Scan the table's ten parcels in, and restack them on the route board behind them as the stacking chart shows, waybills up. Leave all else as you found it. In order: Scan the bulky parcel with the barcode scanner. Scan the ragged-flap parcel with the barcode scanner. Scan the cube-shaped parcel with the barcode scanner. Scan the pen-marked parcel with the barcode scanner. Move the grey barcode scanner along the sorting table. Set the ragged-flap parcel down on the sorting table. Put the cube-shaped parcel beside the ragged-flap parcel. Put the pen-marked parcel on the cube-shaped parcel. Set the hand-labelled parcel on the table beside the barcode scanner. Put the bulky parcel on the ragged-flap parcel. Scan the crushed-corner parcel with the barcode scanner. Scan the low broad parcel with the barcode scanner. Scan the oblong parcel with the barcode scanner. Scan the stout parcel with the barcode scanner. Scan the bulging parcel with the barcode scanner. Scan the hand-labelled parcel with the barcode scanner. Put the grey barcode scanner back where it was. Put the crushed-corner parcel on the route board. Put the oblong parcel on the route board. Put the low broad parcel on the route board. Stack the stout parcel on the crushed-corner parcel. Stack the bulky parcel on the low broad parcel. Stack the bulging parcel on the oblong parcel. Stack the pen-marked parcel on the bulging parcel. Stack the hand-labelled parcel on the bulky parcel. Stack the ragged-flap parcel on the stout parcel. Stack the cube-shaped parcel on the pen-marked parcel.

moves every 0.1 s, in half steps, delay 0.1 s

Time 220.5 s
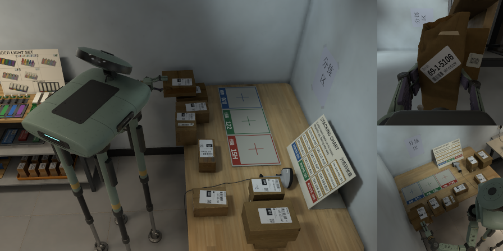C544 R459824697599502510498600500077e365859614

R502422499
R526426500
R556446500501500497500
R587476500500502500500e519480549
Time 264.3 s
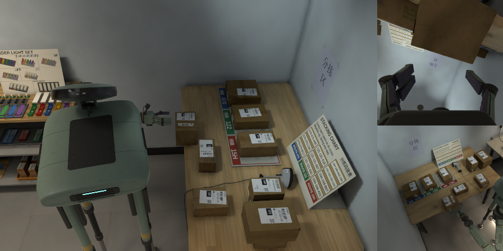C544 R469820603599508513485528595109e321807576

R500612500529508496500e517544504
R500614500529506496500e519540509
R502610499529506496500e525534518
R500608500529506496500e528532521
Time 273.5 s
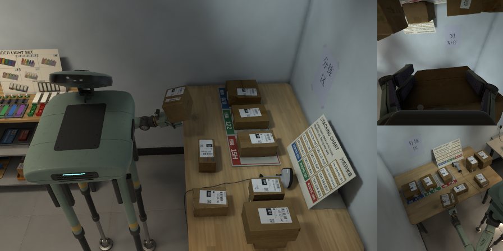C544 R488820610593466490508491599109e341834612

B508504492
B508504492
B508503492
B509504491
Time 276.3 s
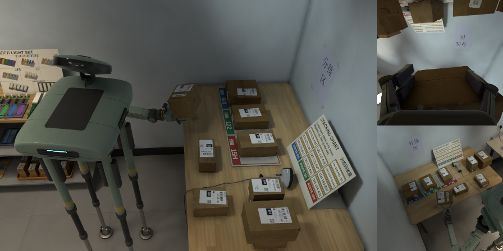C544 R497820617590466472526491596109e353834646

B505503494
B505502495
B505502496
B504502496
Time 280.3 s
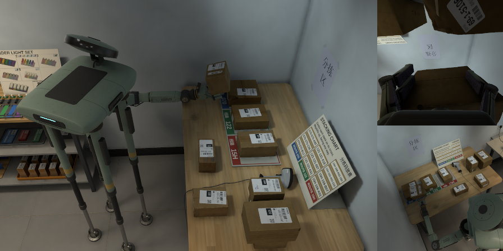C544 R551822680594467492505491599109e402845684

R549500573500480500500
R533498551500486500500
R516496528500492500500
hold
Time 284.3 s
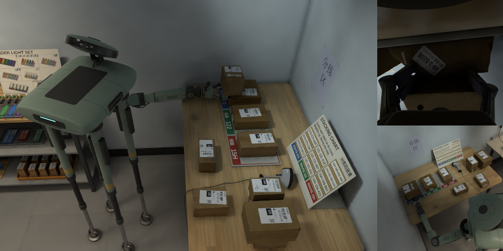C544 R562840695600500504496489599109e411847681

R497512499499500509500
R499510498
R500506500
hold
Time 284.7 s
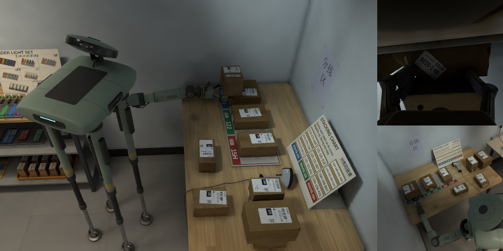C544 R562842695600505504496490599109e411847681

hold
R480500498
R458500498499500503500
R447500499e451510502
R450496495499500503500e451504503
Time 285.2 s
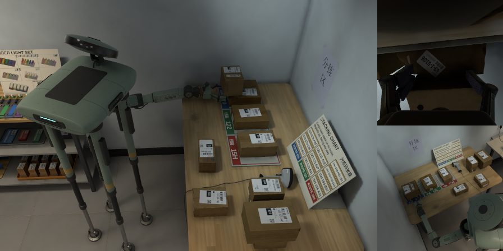C544 R557842695600506505496490599109e407849681

R457484497501500506500e461498506
R469466498499502509500e476488510
R485448500500502511500e494476518
R500440500500500511500e510466524
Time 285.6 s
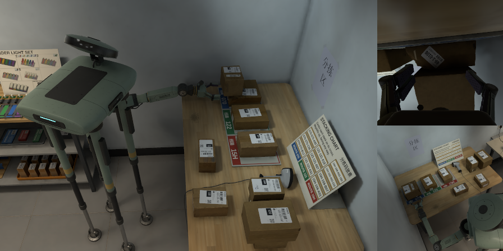C544 R548838694599510505496490599109e399849681

R520454500499500509500e527464523
R536468502499500507500
R542486502500500504500
R540496502
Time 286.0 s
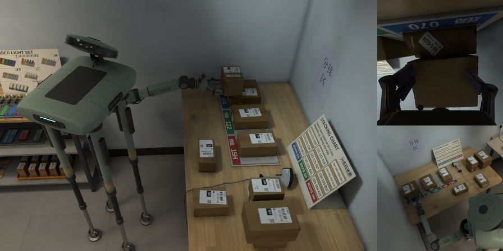C544 R551828695599517504497490599109e404842686

R539500501
R540500502
R542500502
R542500502
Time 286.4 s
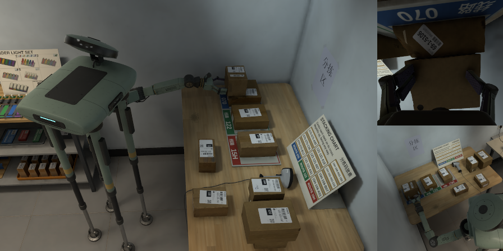C544 R560828695598517504497490599109e412839686

R541500500
R539500501
R540500502
R536500502
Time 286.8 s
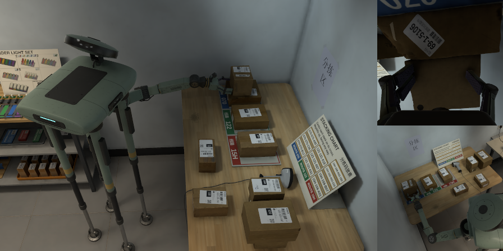C544 R569828695598517504497490599109e420836686

R522500501
hold
hold
R475492498
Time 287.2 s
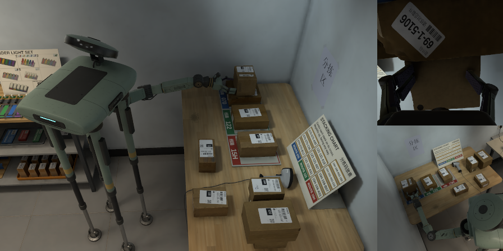C544 R574828696598517504497490599109e425834685

R451478497
R445448499e456492519
R456420499
R473398498
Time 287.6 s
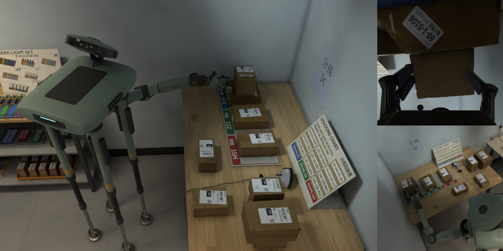C544 R566822695598517505497490599109e418835687

R491390499
R500386500
R500390500
R501390502e516424517
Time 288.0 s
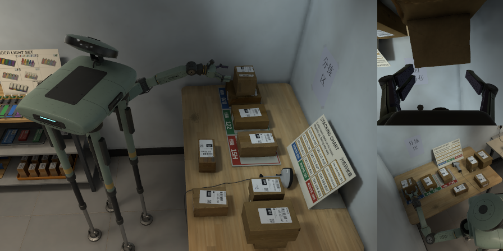C544 R563800695598517504497490599109e419823692

R501394502
R499416498
R500436500
R500468500
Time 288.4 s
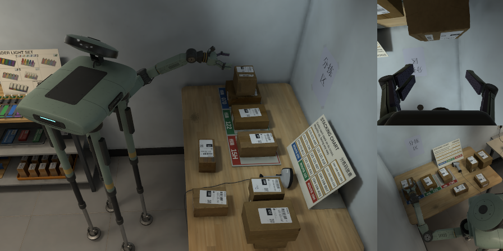C544 R562776695598517504497490599109e422807694

hold
hold
hold
hold
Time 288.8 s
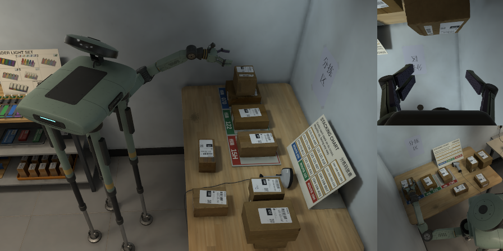C544 R563773695598517504497490599109e423806694

B499500500
B497498500
B494495499
R500500500 B490492498
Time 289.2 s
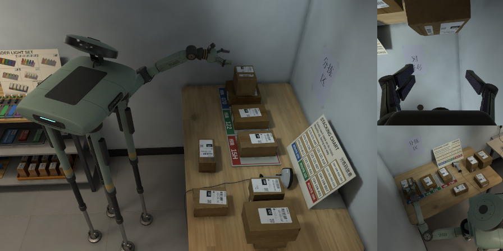C544 R563773694598517504497490599109e423806693

B486490497
B482487496
B478483495
B474480495
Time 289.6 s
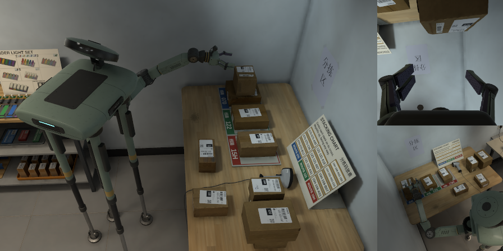C544 R566773684598517503498490599109e426806686

B469478494
B466475493
B463473492
B459470491
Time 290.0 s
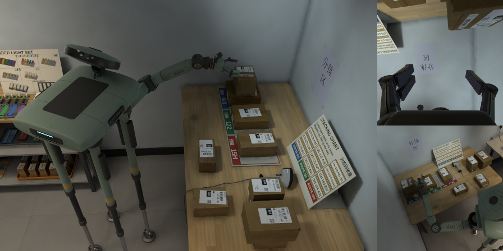C544 R573773664599517501500490599109e432806670

B457468491
B455467491
B451464490
B448462489
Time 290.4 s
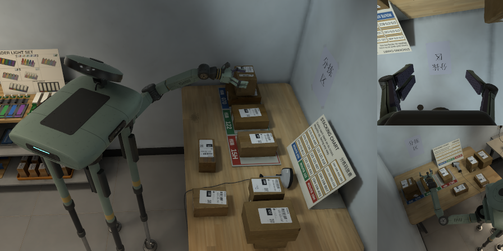C544 R581774636599517499503490599109e440806646

B446461489
B445460489
B443458488
B442457488
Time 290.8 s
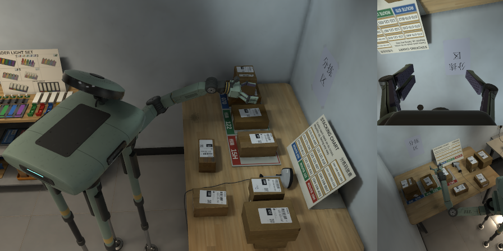C544 R591774600598517495506490599109e450806616

B440457487
B439456487
B439455487
B439456488
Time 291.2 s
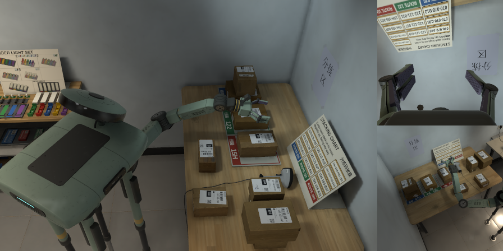C544 R600773560598517492510490599109e460806582

B439456488
B440457488
B441457487
B444458488
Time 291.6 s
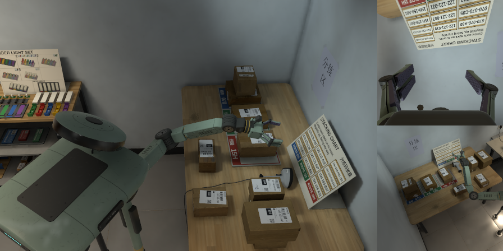C544 R607773520598517488514490598109e468806547

B445459489
B445460489
B447462489
B449463489
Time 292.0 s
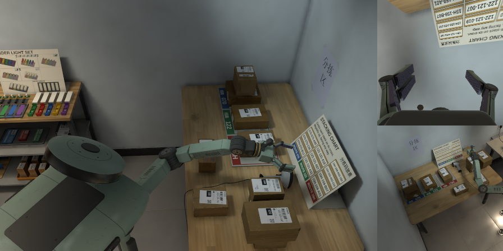C544 R613773482597517484517490598109e475806514

B452465490
B454466490
B457468491
B461471492
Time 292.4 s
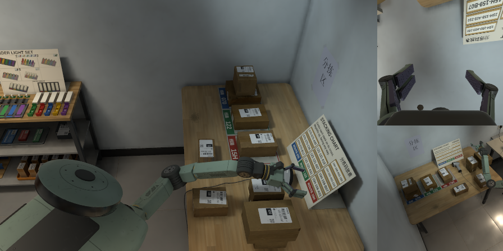C544 R617773450597517482520490597109e480806485

B464473493
B467476493
B471479494
B474481494
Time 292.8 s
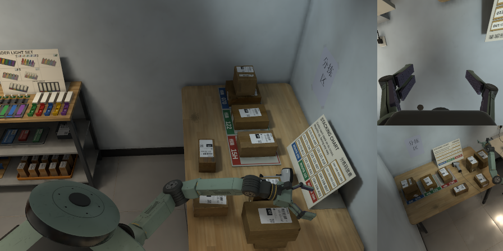C544 R619774426596517479522490597109e483806463

B478484495
B483487496
B487490498
B491493498
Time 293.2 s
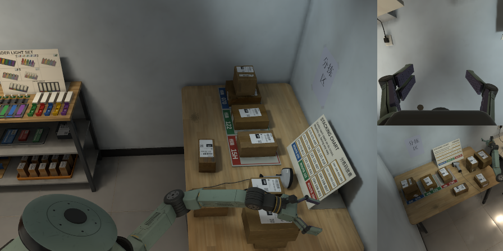C544 R620773412596517478524490597109e485806450

B495496499
hold
hold
hold
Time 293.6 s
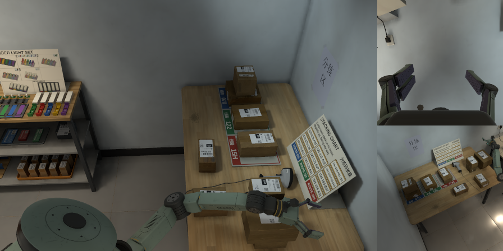C544 R620774410596517478524490597109e485806446

hold
hold
R477488508510500498511
R451474517520498496500
R425462528528498495500
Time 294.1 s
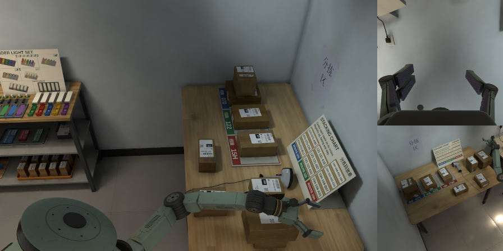C544 R617772411596517479524484596112e481805449

R413462531533498495500
R402468535539498494500
R398478535539498494500
R397488538539498494500
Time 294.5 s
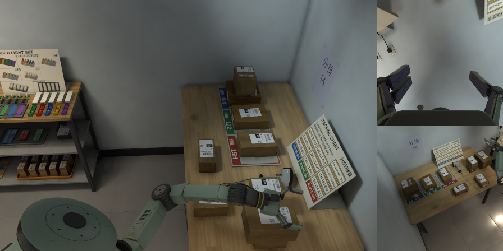C544 R600765417597517485521463591120e469801456

R397496538539498494500
R398504535537498495500
R405514532537498495500
R419534528537498495500
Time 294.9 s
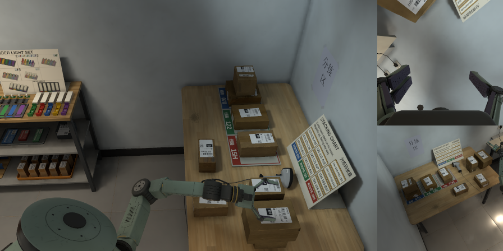C544 R578764425598515492516438576120e447801462

R434556524539498494500
R448580520539498494500e419556489
R460596517539498494500e427568481
R466604512536498493500e436574473
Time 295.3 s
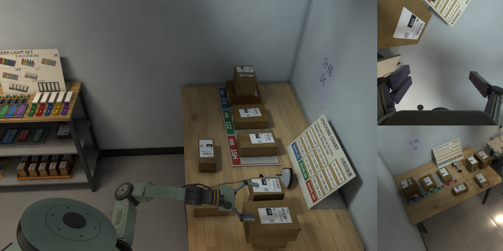C544 R563775431599512498511418556120e427810461

R467606510536498493500
R468606512537496495500
R466608512539496494500
R468604512537498495500e440586436
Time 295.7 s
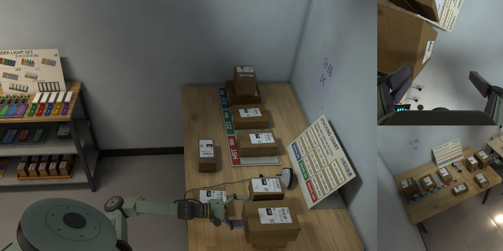C544 R554801434600505504504404527120e410833450

R472598510533498497500e450588428
R475584508529498496500e460574432
R483560505521500498500e470548450
R490532502511500500500e485518476
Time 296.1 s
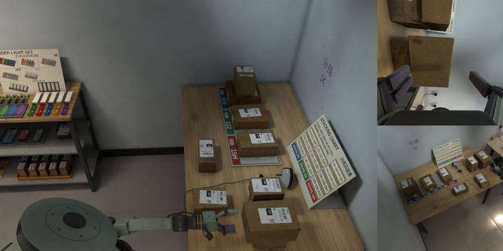C544 R549819435600500506500400505120e402847439

hold
hold
hold
hold
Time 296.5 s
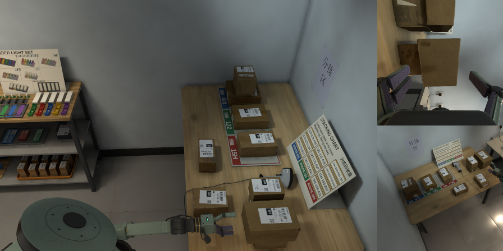C544 R548823436600500506500400500120e400850435

R501500502
R502500504
hold
hold
